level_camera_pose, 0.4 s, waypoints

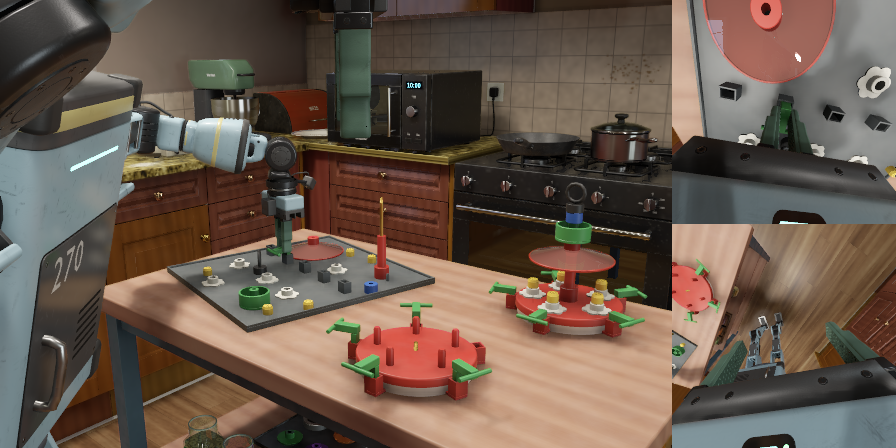R 11 48 530, 0 100 0, 2 0 -100, 110. L -125 422 1435, 0 100 0, 55 0 -83, 12. Base. Camera 473, 0 25 97, 100 2 0
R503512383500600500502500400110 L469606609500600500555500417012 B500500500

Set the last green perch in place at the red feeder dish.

R503512382500600501502501400110 L470592606500600500555500416000
